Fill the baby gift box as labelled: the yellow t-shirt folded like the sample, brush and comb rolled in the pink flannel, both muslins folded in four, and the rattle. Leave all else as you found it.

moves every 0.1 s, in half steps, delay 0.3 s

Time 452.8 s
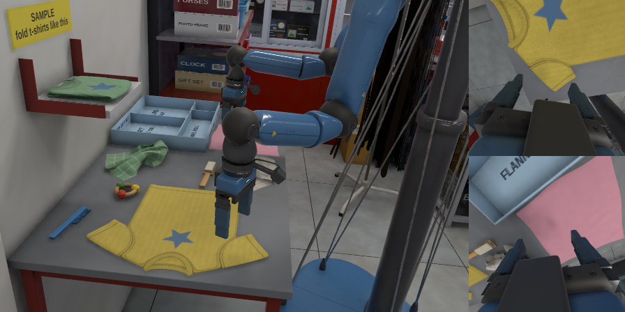C526 R504633600500600500546500589094e584573602 L506633444500600500546500589094e567585495

hold
R498500496500496500500 L496500502499498501500
R498500490499492501495 L487500505499494504500
R497500486500488503500 L480502507500490506500
R495502485500484503500 L478502507500488506496
R494502483500482503500 L478502507497488506500
R493502480500482503495 L476502508496486507495
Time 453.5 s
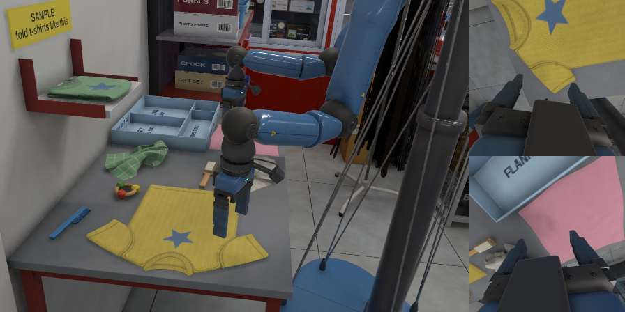C526 R504633598499600500542501591089e584573602 L505633445498600499543501590094e567585495

R495502479499480504500 L472504510498484509500
R495502479499478504500 L471504508499484510497
R493502478500476506500 L469502510499484510500
R492500476500474506496 L468502511498482509500
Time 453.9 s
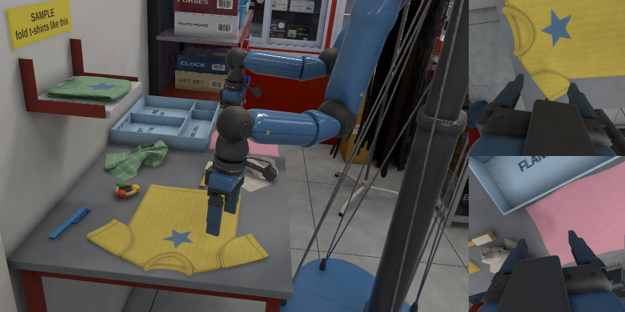C526 R502633594497600500529501596084e584573600 L499634446493600497533505594089e567585496

R493502475499472504500 L467502510496480510500
R492502473499472504497 L464504510496480513500
R492502473500470506500 L464504510498480511500
R493502472500468506500 L464504510498478511497
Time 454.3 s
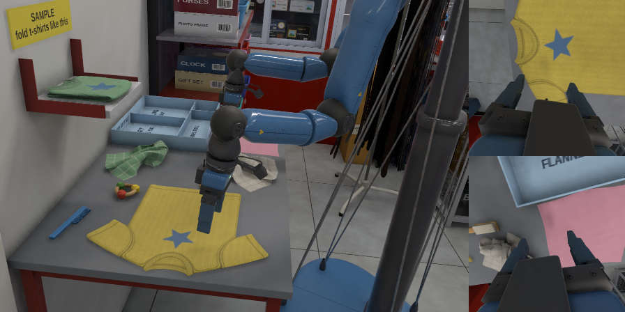C526 R501634589493600498510502599080e584573599 L492634449487599494519508598088e566585496

R493504472500468506500 L462502512496478513500
R492504471499466507495 L462502512496478513500
R490502469499466507500 L462504512496476513497
R490502469499466507500 L460504512496476513497
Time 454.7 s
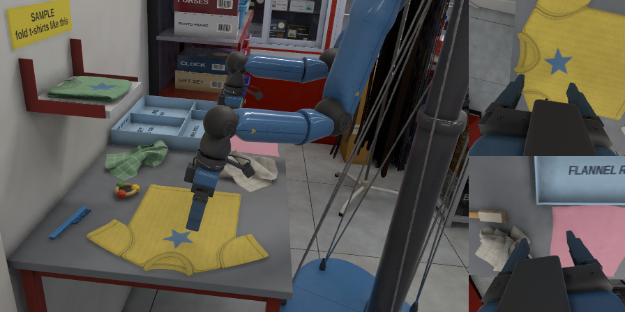C526 R499635583490599496486502599077e584573597 L484636451479597489502511599088e565585497

R493502469500464506500 L461502510498476514500
R493502469500464506496 L461502510498476514500
R490502469499464507500 L461502510496476513500
R490502469499464507497 L461502510496476513500
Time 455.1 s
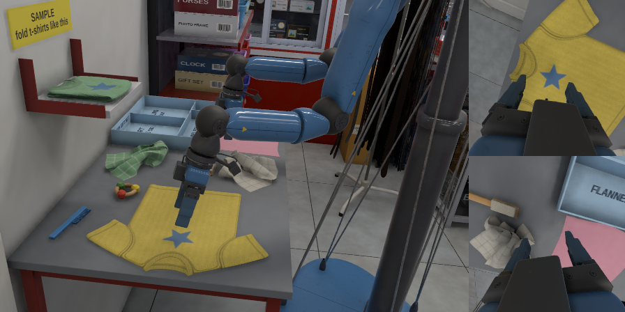C526 R497636575486599493457501590072e583572594 L474637454472594482480513597082e563584499

R493502469499466507500 L462502512496478513500
R493502469500466506500 L464502513496478513497
R493504472500466506500 L462502512496478513500
R492502471499468507495 L464502510496478513496
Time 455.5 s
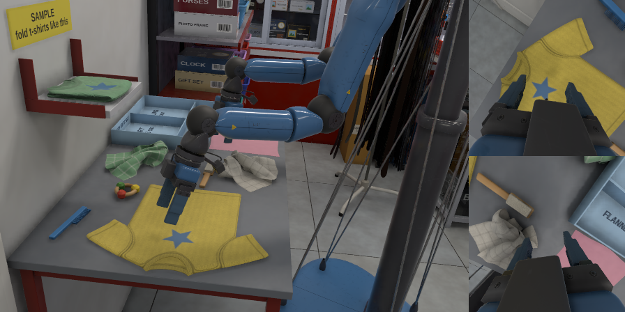C526 R495636569484598489436499577065e582571593 L466637456467591474463513592082e561584499

R493502472499470507500 L467502510496478513500
R493502472500470506500 L467502510498478511500
R494502473499470504500 L467502510498480511500
R493500475499472504496 L468502509496482510497
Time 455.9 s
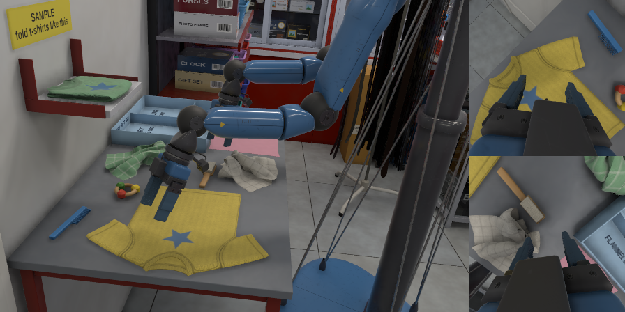C526 R493637562483597484417494556060e580569591 L457638459463586465445510583078e555582500

R493502475499474504500 L471502508496482510500
R495502476499476504497 L472502510498482509500
R495500479500478506500 L473502508498484509500
R496502480502480504500 L475500507498486509500
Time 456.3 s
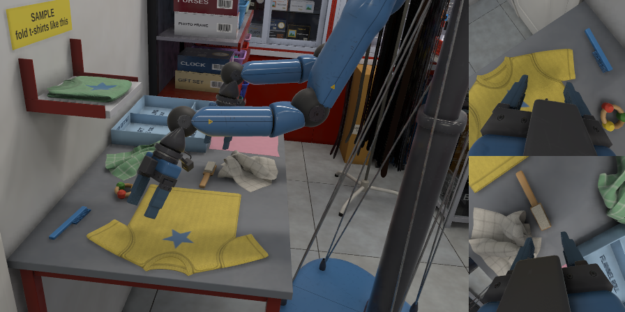C526 R491637557483597480408492538056e577567589 L450639461463583458433508574075e551581501

R496502480500482503500 L478500507499486507500
R496500480500484503495 L478500507499488507497
R498500485500484503500 L480502507499490507500
R497500486499486501500 L483500506499490507495
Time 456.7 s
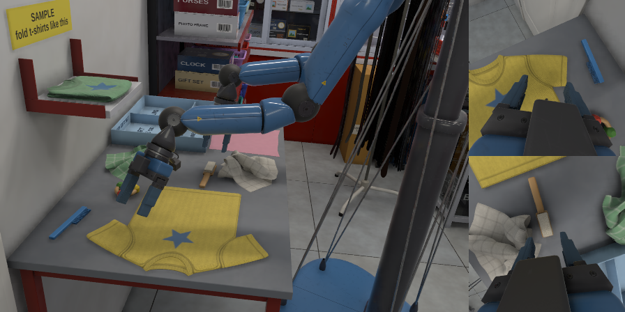C526 R490638552484596478403489522053e575565587 L444639462463580452424504565075e545578502

R497500489499488501500 L487500505499492504500
R498500490500490503500 L489500503499494504500
R500500492 L492500503500496503500
R500500497500498500497 L497500500500498500500
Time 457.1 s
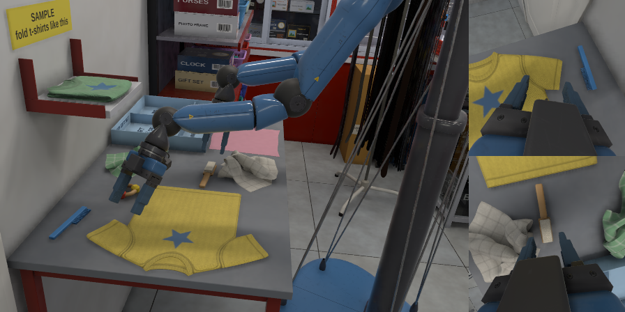C526 R489638548485596475401488511048e572562585 L440639464463577448419501559070e540576503

R500500500500500500497 L500498500
hold
hold
hold
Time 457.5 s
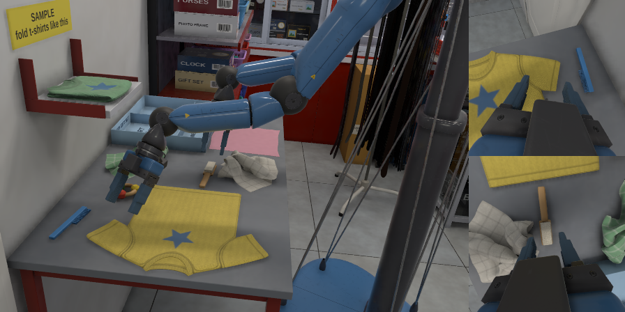C526 R489639547485596475401487507048e571561585 L439640464464577447417500557070e537575503

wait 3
R500498500
Re504510501 L500498500e500508500
Re506520503 Le503516500
Re506524503 Le504520501
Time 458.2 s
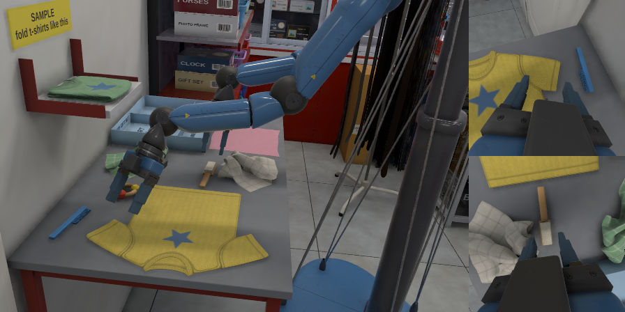C526 R489638547485596475401487508045e571561585 L439640464464577447418500557070e537575503

Re506526503 Le504522501
Re506532503 Le504528501
Re506536503 Le504532501
R500498500e506538503 Le504534501
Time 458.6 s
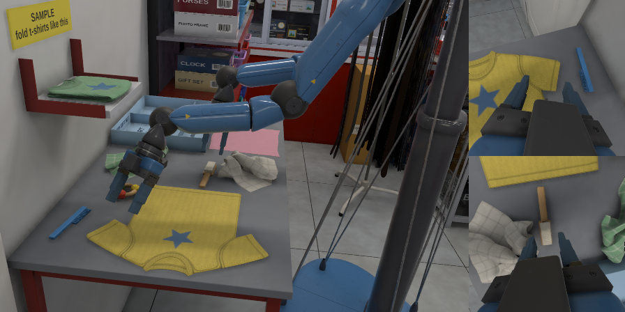C526 R489638547485596475401486508045e572566585 L439639464464577447418500557070e538579503

Re504538501 Le504536501
Re504540501 L500498500e503540500
Re501542501 Le501540501
Re501542501 Le500540500
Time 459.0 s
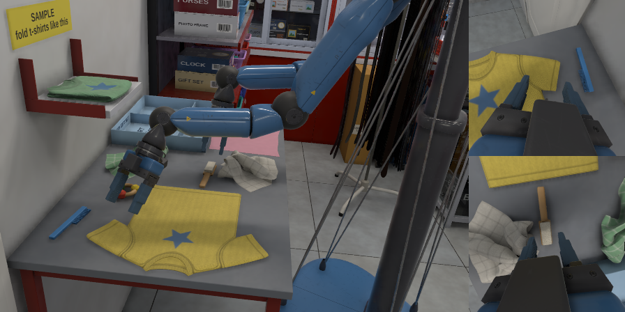C526 R489638547485596475401486508045e573572585 L439640464464577447418500557070e539584503

Re500540500 Le500540500
Re500540500 Le497540500
Re497540500 Le497540500
Re497538500 Le496540499
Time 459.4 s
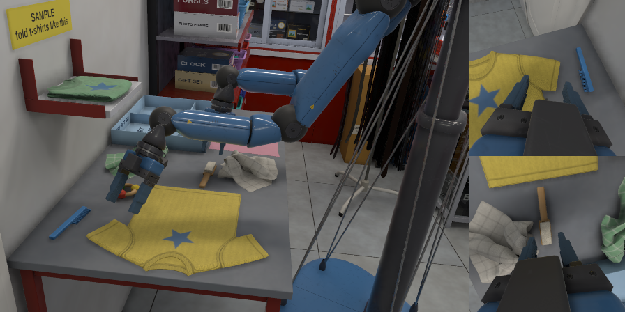C526 R489638547485596475401486508045e574581586 L439639464464577447418500557070e540593503

Re496536499 Le494538500
Re496536499 Le493536499
Re496536499 Le493536499
Re494534497 Le493536499
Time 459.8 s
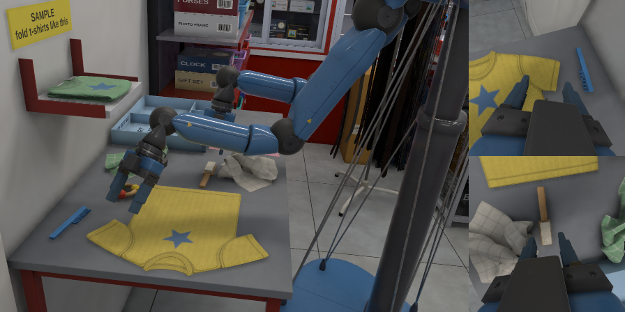C526 R489638547485596475401486508045e573592585 L439639464464577447418500557070e539605503

Re493532499 Le493534499
Re494528497 Le493530499
Re496524499 Le493524499
R501500499e496518499 L500500500e493520499
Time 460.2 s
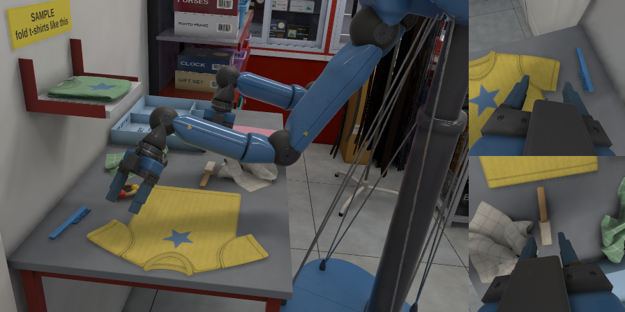C526 R489638547485596475401486508045e572598585 L439639464464577447418500557070e538611503

Re496516499 Le494516500
R500502500
Re497508500 L501502499e497508500
hold
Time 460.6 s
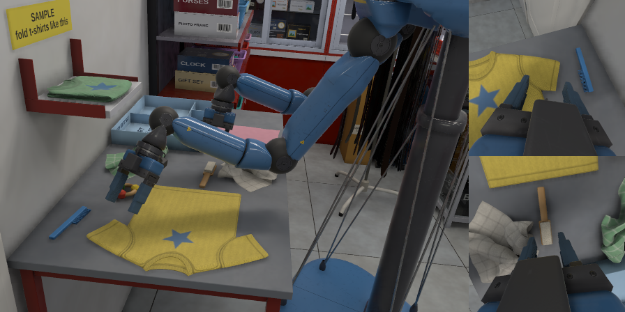C526 R489638547485596475401487508045e571603585 L439639464464577447418500557070e537617503

hold
L500498500
hold
hold
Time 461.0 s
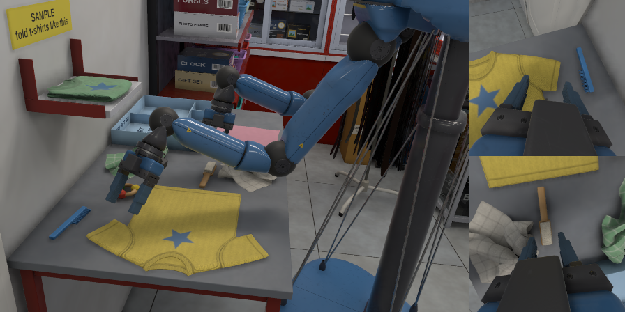C526 R489638547485596475401487508045e571605584 L439640464464577447418500557070e536619503

R501502499 L493506502500498500500
R501506499500500497500 L487512502500496500497
R500508497503502494500 L483516504500496500500
R498508496503502494500 L479518505500496500500
R498508496501502493500 L478518504500496500500
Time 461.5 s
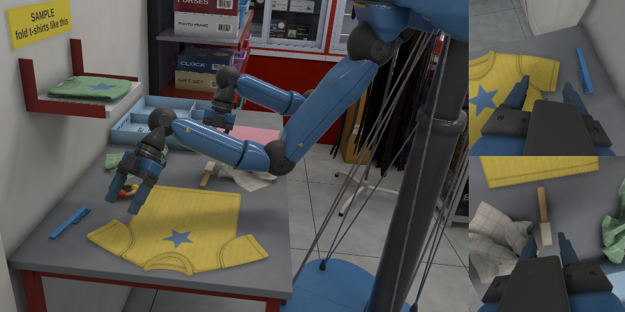C526 R489639547485596475401487508045e571605584 L438640464464577447417500556070e535618503

R498508496501502493500 L476516503500496500500
R498510496503502494500 L475514501500496500497
R500510494503504494500 L473512503
R498510496501504493500 L473506503
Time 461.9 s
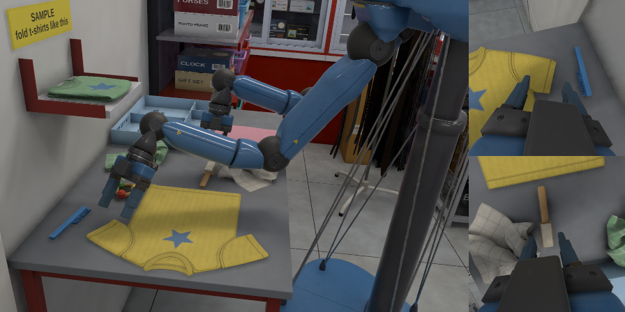C526 R488641546490597477401492509045e569603583 L433645465466577445415500553067e532616504

R498510496501502493500 L472502504
R500510497501502496500 L470504503
R500510497501502496500 L468502503
R500510497 L465500503
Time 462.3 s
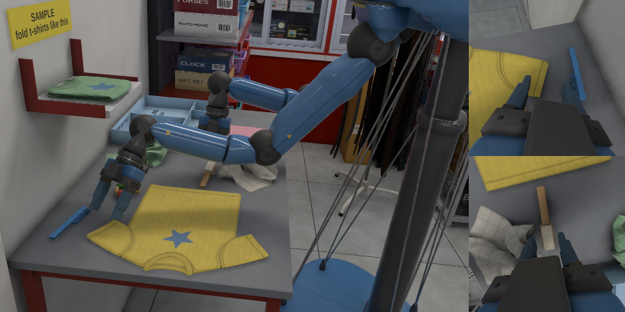C526 R488643545495597478401497511045e567600582 L427647465467577445414501552064e526612504

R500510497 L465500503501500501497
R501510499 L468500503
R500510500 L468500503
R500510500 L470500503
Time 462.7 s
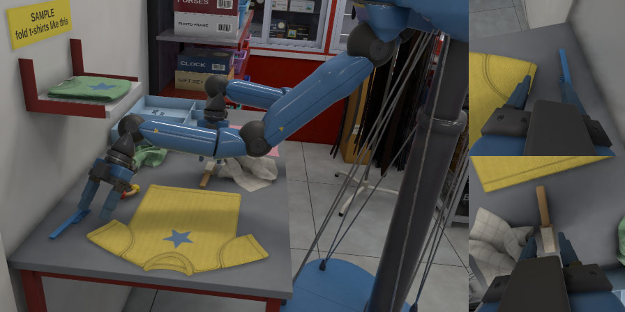C526 R488646544497598479401500512045e565598581 L418647466467577445414500551064e517604504

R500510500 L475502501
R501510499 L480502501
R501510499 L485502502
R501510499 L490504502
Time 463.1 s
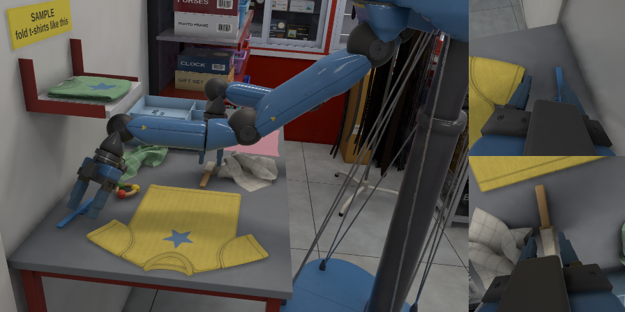C526 R488648544497598479401500512045e565598581 L412648467467577445414500551061e512598504

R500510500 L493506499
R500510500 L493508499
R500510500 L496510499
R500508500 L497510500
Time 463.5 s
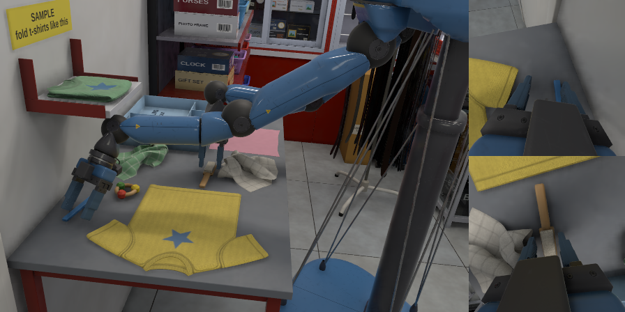C526 R488650544497598479401500512045e565598581 L409649467467577445414500551061e508592504

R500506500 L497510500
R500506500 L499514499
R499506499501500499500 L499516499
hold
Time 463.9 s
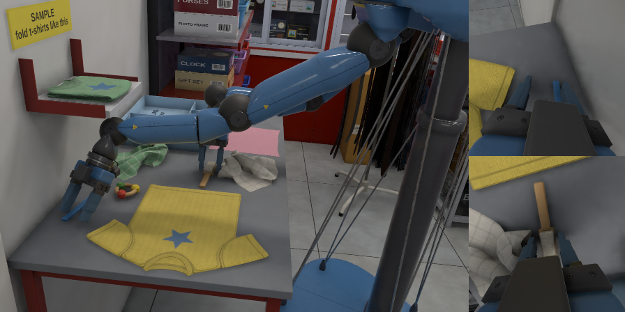C526 R488652544497598479401500512045e565598581 L408650467466577445414499552060e506589503

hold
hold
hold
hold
